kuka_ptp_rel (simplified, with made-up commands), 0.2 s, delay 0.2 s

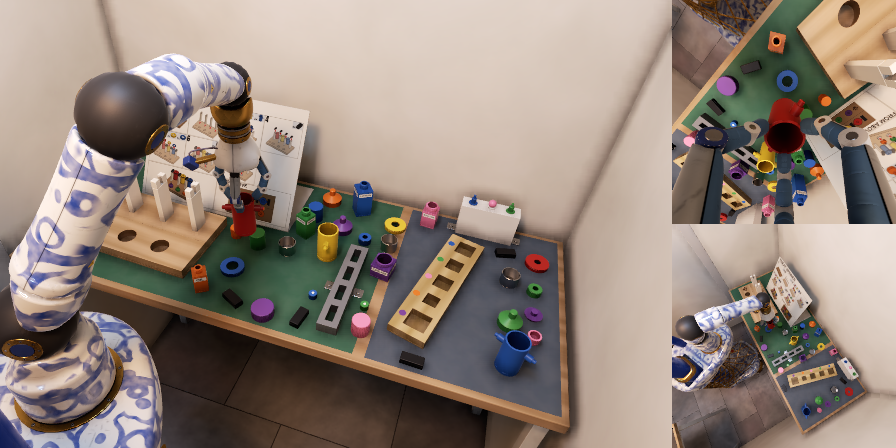R joints -93 -29 -117 103 -28 65 -7, 400 -271 203, 2 -1 -100, 99 -13 2, 41, tips 0 -27 146, 25 15 146, -25 15 146. Torso joints 529. Base. Camera -414 -340 838, 74 -12 -66, -12 -99 5

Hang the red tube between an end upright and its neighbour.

PTP_REL {A1 -7.32, A2 0.84, A3 -0.37, A4 -3.61, A5 1.44, A6 3.41, A7 7.67}
GRIP(25.9)
SET_torso({t1 -1.0})
